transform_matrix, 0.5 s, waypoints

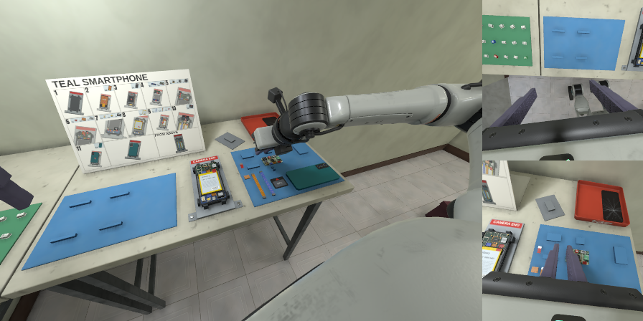R 483 -303 72, 61 -11 -78, -19 -98 -1, 18. L 418 249 208, 0 0 -100, 0 -100 0, 128. Head -28 42. Camera 143 -40 407, 65 -35 -67, -48 -88 0
right matrix: 0.767 -0.186 0.613 0.483 -0.150 -0.982 -0.110 -0.303 0.623 -0.007 -0.782 0.072; gripper: 0.018
left matrix: 1.000 0.002 0.000 0.418 0.002 -1.000 -0.002 0.249 0.000 0.002 -1.000 0.208; gripper: 0.128
head: -0.497 0.733

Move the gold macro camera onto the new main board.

right matrix: 0.694 -0.185 0.695 0.472 -0.132 -0.983 -0.130 -0.329 0.707 -0.002 -0.707 0.037
left matrix: 1.000 0.002 0.001 0.418 0.002 -1.000 0.000 0.249 0.001 0.000 -1.000 0.208
